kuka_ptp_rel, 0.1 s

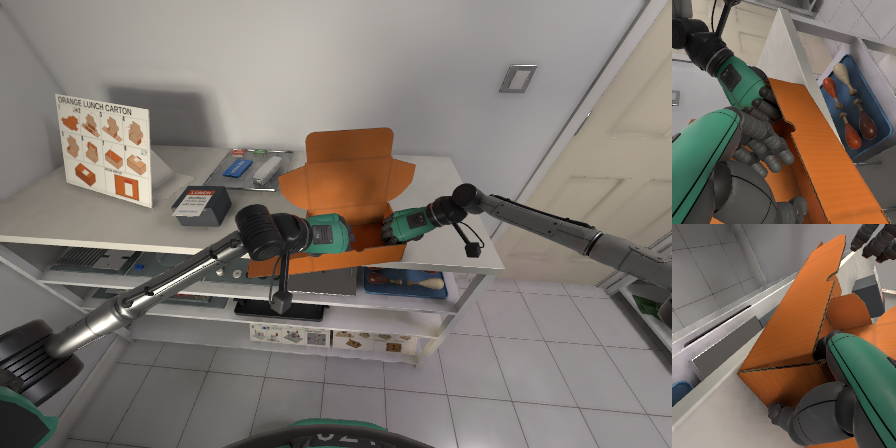R joints 67 44 -83 77 113 -48 -97, 542 -135 922, 38 10 -92, -25 97 0, 3, tips 15 41 124, 22 60 124, 4 60 124, -13 59 121, -28 63 109. L joints 32 41 -49 125 35 -61 -27, 442 42 1009, 56 10 -82, -20 98 -1, 32, tips 15 -23 124, 21 -70 125, 4 -70 125, -12 -71 121, -28 -73 109. Torso joints 365. Base. Head 3 43. Camera 93 5 1426, 71 4 -70, 6 -100 0

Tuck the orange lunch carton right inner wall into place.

R: GRIP(0.0)
L: PTP_REL {A1 -0.27, A2 -3.04, A3 -2.12, A4 -0.84, A5 -3.61, A6 -0.94, A7 1.41}
